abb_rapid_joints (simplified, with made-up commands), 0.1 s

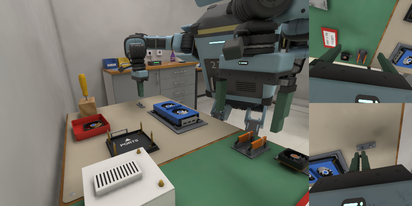R joints 139 71 -117 126 90 -79 74, 407 -334 72, 1 0 -100, -34 -94 0, 8. L joints 118 32 -81 86 -91 98 -146, 571 172 137, 0 0 -100, -35 -94 0, 110. Torso joints 376. Base. Camera 912 239 274, -69 -65 -32, -67 74 -6
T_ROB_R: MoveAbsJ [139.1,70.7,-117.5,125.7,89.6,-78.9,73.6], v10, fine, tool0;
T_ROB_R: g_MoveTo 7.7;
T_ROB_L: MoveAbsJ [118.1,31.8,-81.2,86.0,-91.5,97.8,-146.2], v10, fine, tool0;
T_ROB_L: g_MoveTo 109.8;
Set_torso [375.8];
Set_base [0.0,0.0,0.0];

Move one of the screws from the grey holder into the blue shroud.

T_ROB_R: MoveAbsJ [141.0,62.1,-117.1,126.8,93.0,-77.9,82.1], v400, fine, tool0;
T_ROB_R: g_MoveTo 0.5;
T_ROB_L: MoveAbsJ [118.1,31.8,-81.1,85.9,-91.4,97.9,-146.3], v10, fine, tool0;
Set_base [-0.1,0.0,0.0];
